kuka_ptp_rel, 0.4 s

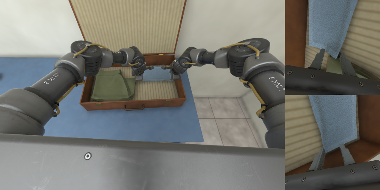R joints 80 15 -122 65 -37 -14 47, 684 -180 76, 42 5 -91, 90 9 42, 42. L joints 75 -1 -112 55 -52 -23 62, 662 58 76, 42 4 -91, -90 -9 -42, 42. Torso joints 827. Base. Head 3 60. Camera 117 4 746, 50 3 -87, 5 -100 0

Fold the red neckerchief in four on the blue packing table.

R: PTP_REL {A1 7.72, A2 4.00, A3 3.50, A4 12.50, A5 -11.37, A6 1.29, A7 6.22}
R: GRIP(46.1)
L: PTP_REL {A1 5.97, A2 3.47, A3 6.70, A4 12.53, A5 -13.22, A6 1.62, A7 8.13}
L: GRIP(46.1)
